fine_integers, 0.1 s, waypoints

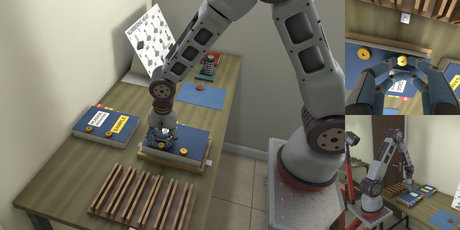R 728 5 79, 2 -7 -100, 98 20 0, 18, tips 19 -17 146, 18 17 146, -18 5 142, -18 -4 142. Base. Camera 548 630 747, 18 -74 -65, -96 -27 5
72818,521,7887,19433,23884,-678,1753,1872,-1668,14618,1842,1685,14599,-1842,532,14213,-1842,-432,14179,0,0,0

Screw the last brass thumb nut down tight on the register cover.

72001,607,7870,24680,18589,-898,253,1867,1633,12643,1842,-2777,11613,-1842,-2797,11737,-1842,2819,11730,-2,-75,-1
